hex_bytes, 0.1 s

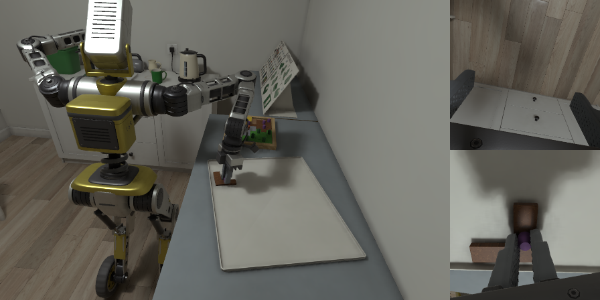R 31 616 768, -9 99 -5, 41 0 -91, 14. L -593 450 1362, 0 100 0, -100 0 9, 110. Base. Camera 644, 2 54 84, 100 -4 0

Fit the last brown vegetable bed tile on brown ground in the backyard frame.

7F97F6775800800800FFE800800800800800800000800800800
